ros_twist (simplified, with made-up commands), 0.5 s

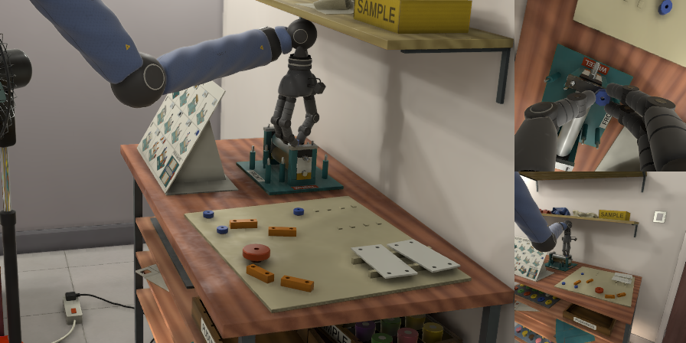R 831 -578 902, -2 0 -100, -94 33 2, 13, tips 0 -18 176, 15 18 177, -15 17 177. Base. Camera -1007 -1558 1464, 82 49 -30, 52 -85 4

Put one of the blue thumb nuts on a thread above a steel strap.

twist: {linear: {x: 0.000, y: -0.001, z: 0.018}, angular: {x: 0.02, y: 0.06, z: 0.31}}
gripper: {position: 0.021}
thumb: {thumb_x: 0.000, thumb_y: -0.022, thumb_z: 0.003}
index: {index_x: 0.000, index_y: 0.016, index_z: 0.001}
middle: {middle_x: 0.000, middle_y: 0.016, middle_z: 0.001}
cmd_vel: {linear: {x: 0.000, y: 0.000}, angular: {z: 0.000}}
